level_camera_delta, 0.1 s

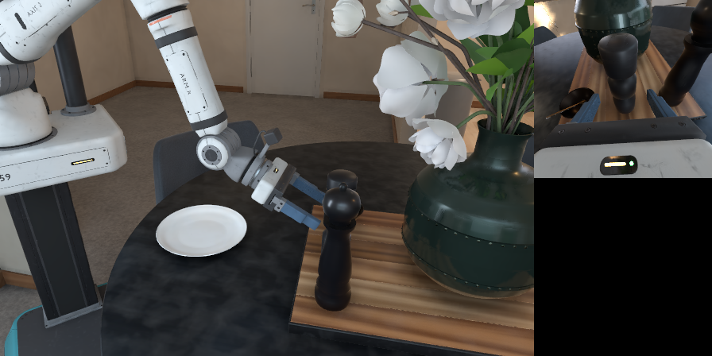R 97 398 647, 85 47 -25, -28 0 -96, 85. Camera 1295, 0 46 89, 100 0 0

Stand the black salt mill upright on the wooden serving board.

R461488511
